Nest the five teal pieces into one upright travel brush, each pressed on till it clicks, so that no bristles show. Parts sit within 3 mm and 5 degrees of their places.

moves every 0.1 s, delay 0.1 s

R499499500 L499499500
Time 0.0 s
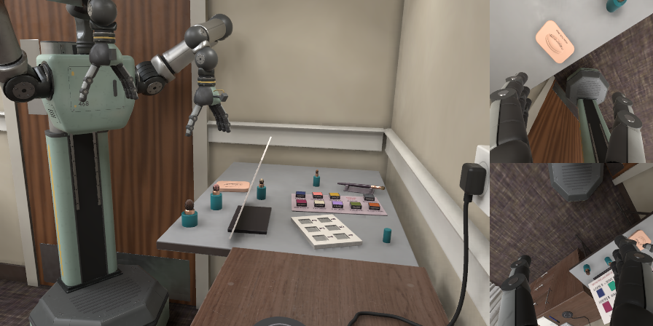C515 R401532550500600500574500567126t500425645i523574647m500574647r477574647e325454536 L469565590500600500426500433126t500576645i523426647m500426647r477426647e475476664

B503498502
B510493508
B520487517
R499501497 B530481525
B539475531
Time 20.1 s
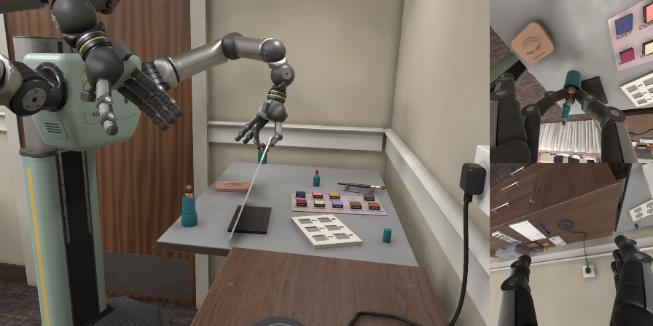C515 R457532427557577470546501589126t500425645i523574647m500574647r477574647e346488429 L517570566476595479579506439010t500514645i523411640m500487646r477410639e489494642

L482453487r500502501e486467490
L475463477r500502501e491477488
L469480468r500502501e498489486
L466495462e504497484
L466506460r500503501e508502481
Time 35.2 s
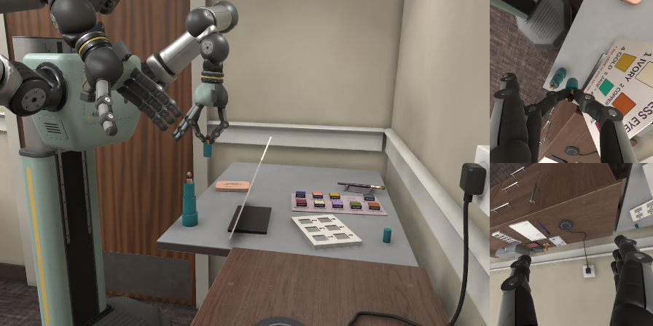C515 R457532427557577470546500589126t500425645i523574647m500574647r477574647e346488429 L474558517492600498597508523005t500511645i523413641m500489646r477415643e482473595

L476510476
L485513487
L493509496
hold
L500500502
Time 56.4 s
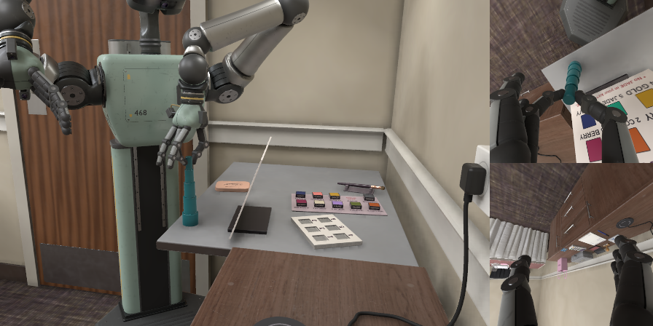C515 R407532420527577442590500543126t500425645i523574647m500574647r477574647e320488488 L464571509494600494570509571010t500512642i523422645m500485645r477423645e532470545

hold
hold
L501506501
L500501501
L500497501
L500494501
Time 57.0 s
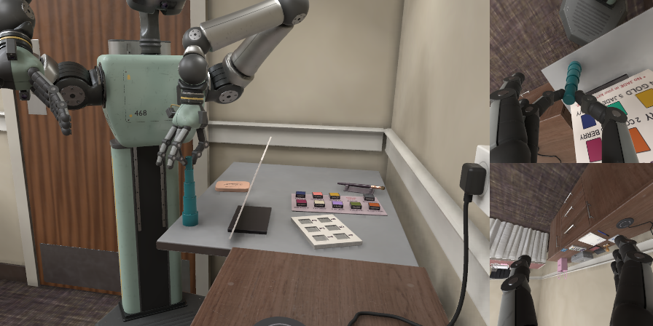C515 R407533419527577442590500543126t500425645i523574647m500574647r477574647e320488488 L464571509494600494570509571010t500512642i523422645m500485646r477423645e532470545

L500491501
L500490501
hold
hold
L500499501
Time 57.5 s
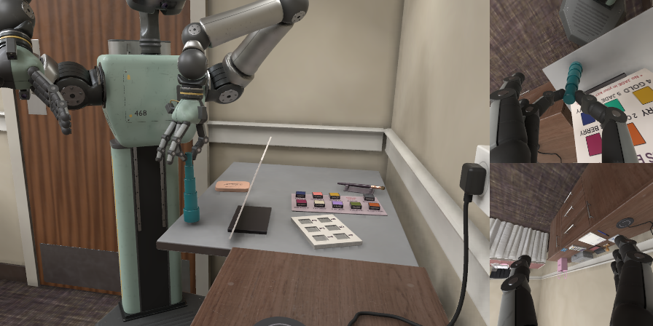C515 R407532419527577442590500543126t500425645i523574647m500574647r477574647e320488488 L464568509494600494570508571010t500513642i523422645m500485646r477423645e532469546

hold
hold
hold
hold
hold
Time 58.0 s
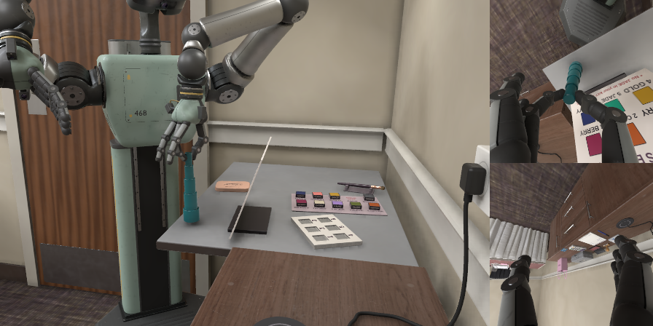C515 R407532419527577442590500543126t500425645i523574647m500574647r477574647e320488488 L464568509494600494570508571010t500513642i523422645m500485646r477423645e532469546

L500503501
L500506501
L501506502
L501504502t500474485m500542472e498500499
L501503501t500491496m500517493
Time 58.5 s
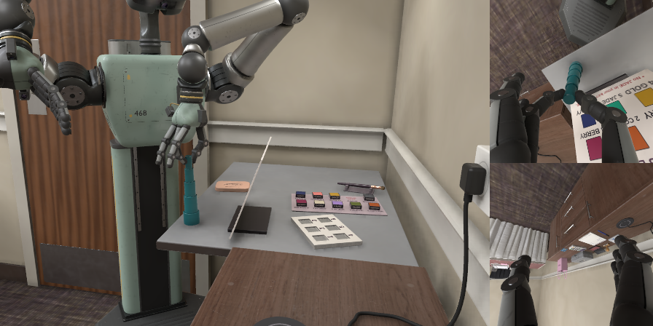C515 R407533419527577442590500543126t500425645i523574647m500574647r477574647e320488488 L464571509494600495570508571010t500513642i523422645m500485646r477423645e532470545

L500502501t500501500m500501500
Lm500501500
Lt500501500m500500499
Lt500501500m500500499
Lt500503500m500498499
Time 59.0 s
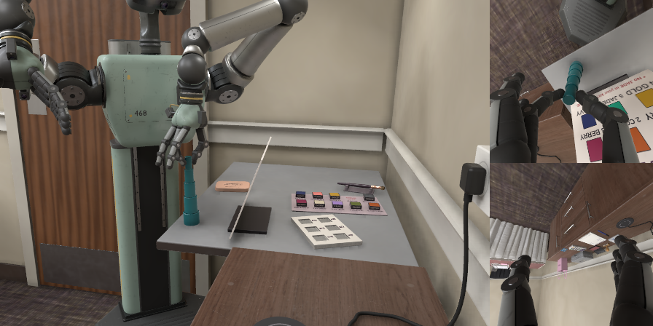C515 R407532419527577442590500543126t500425645i523574647m500574647r477574647e320488488 L464571509494600494570508571015t500515642i523422645m500482646r477423645e531470545

Lt500507501i500492496m500495500r500492496
L501500502t500510502i500486492m500494501r500486492
Li500483489m500496501r500486492
Lt500505502i500484489r500487492
Lt500502501i500489492r500490493
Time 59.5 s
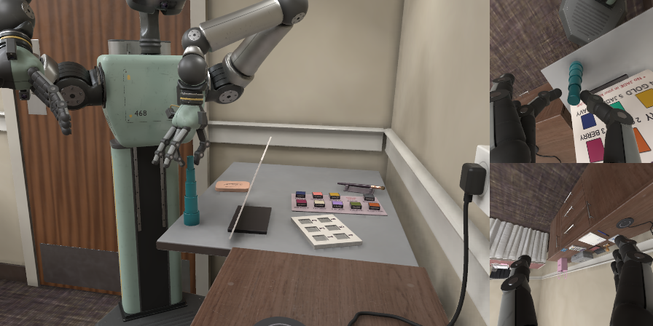C515 R407532419527577442590500543126t500425645i523574647m500574647r477574647e320488488 L464571509494600494570508571029t500524644i523409638m500477647r477410638e532470544

L500495501i500493495r500492494
L500485501i500495496r500493495
L500472501
L500460502r500497497
L500451502r500499499e497481526
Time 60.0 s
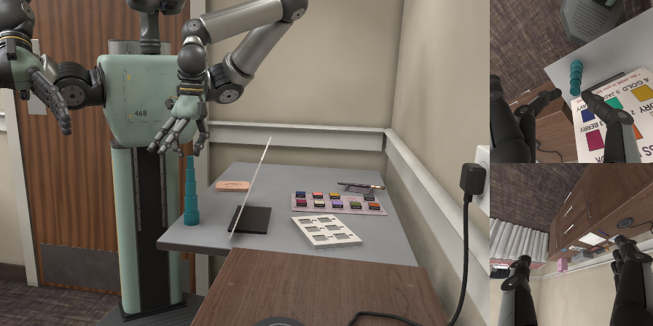C515 R407533419527577442590500543126t500425645i523574647m500574647r477574647e320488488 L464563509494600494570508571030t500525645i523398630m500477647r477398630e532467548

L500450502e495480526
L500454502e494484522
L500465502r500496497e494489515
L501477501
L501490501r500498498
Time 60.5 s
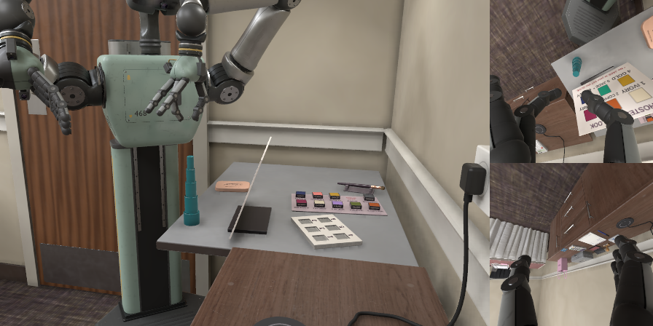C515 R407532419527577442590500543126t500425645i523574647m500574647r477574647e320488488 L464540509494600494570508571030t500525645i523398629m500477647r477399630e530459560

hold
hold
hold
hold
L500500502
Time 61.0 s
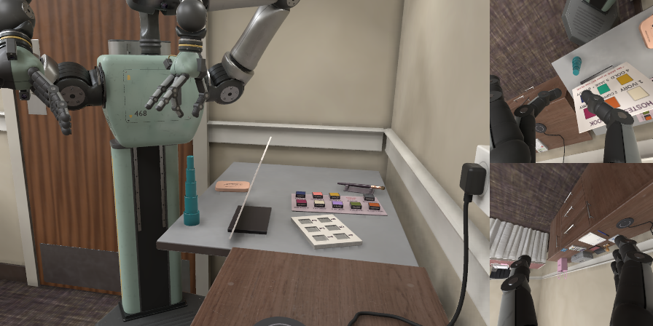C515 R407532419527577442590500543126t500425645i523574647m500574647r477574647e320488488 L464539509494600494570508571030t500525645i523398629m500477647r477398629e530458561

hold
hold
hold
hold
hold
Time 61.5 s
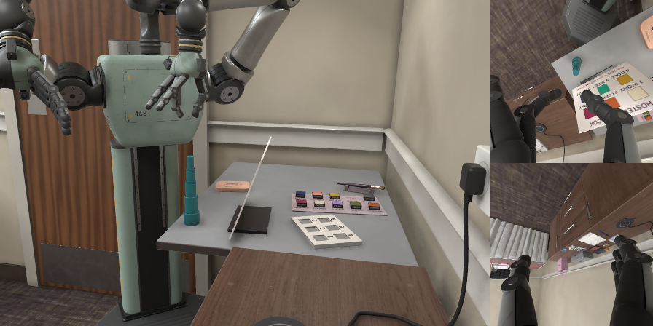C515 R407532419527577442590500543126t500425645i523574647m500574647r477574647e320488488 L464539509495600494570508571030t500525645i523398629m500477647r477398629e530458561

done
